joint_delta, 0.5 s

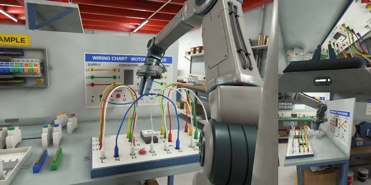R joints 41 26 36 88 5 81 -119, 530 -60 185, -14 36 -92, -93 -36 1, 24. Torso joints 472. Base. Camera -118 289 292, 88 -45 -14, -45 -89 2

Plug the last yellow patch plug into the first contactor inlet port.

done
